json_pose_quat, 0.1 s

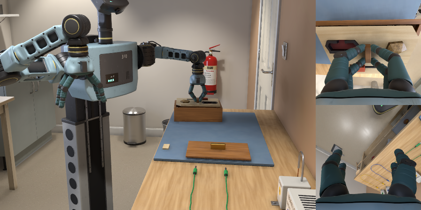R 364 -404 1134, 0 0 -100, 36 93 0, 112, tips 19 -66 131, 19 66 131, -19 66 131, -19 -66 131. L 209 498 940, 1 0 -100, -84 -55 -1, 7, tips 18 10 130, 19 -13 131, -19 -12 131, -19 11 130. Base. Camera 1220 -1093 1393, -61 75 -25, 78 63 -1
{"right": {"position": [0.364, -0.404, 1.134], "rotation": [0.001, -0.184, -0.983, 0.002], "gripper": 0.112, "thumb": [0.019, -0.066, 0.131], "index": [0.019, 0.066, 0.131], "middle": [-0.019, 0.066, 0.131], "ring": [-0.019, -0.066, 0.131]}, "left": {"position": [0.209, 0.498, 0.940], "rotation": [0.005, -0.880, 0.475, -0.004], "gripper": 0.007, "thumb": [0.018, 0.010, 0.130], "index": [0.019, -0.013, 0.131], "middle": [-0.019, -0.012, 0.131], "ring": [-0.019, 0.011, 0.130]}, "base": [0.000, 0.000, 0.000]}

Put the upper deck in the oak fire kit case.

{"right": {"position": [0.363, -0.404, 1.134], "rotation": [0.001, -0.184, -0.983, 0.001]}, "left": {"position": [0.209, 0.498, 0.930], "rotation": [0.011, -0.880, 0.475, -0.005], "gripper": 0.000, "thumb": [0.018, -0.012, 0.119], "index": [0.019, 0.023, 0.107], "middle": [-0.019, 0.023, 0.107], "ring": [-0.019, -0.022, 0.108]}}
